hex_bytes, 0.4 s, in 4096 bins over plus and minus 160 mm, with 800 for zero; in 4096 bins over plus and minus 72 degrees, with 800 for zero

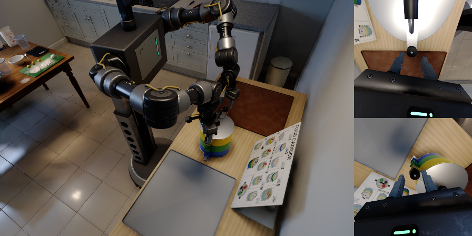R 87 786 573, 0 100 0, -25 0 97, 45. L 208 786 782, 0 100 0, -73 0 69, 45. Base. Camera 1013, -5 75 66, 100 7 0

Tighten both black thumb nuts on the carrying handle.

BC664968780080080097B498ACA6F87FF80B7B197B800800800
